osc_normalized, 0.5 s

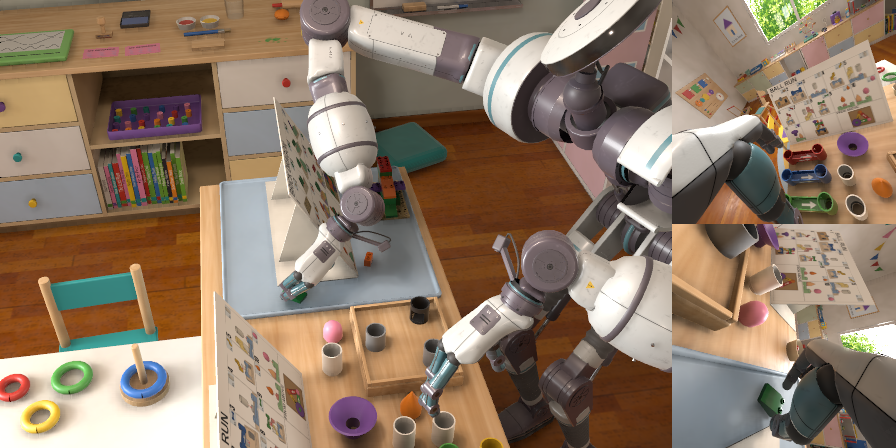R 679 -264 43, 30 -52 -80, 88 48 1, 27, tips 21 25 153, 22 90 154, 8 54 93. L 661 298 273, 0 0 -100, -100 0 0, 119, tips 22 14 152, 30 -130 154, 6 -130 154. Camera 1243 889 1255, -39 -67 -63, -85 52 -2

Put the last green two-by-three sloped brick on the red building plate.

[0.002, -0.002, -0.043, 0.000, 0.000, 0.000, 0.56, 0.000, 0.010, 0.000, 0.000, 0.000, 0.000, 0.000, 0.000, 0.000, 0.000, 0.000, 0.000, 0.000, 0.000, 0.000, -1.00, 0.000, 0.000, 0.000, 0.000, 0.000, 0.000, 0.000, 0.000, 0.000]
